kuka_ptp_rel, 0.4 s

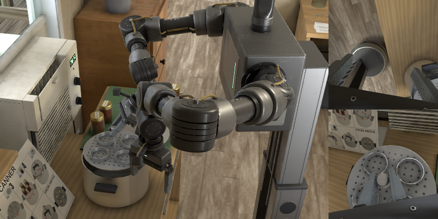R joints 80 13 -100 115 -83 -54 0, 523 -58 266, 63 14 -77, 21 -98 0, 21. L joints 117 49 -118 133 -73 8 -139, 400 316 369, 0 0 -100, 77 -64 0, 110. Torso joints 904. Base. Camera 441 1367 1334, -6 -82 -56, -100 6 2

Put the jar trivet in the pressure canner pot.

R: PTP_REL {A1 -4.39, A2 1.64, A3 -3.31, A4 -4.61, A5 12.28, A6 -4.46, A7 -11.94}
R: GRIP(0.0)
L: PTP_REL {A1 -0.03, A2 0.01, A3 -0.01, A4 0.03, A5 0.01, A6 -0.06, A7 0.02}
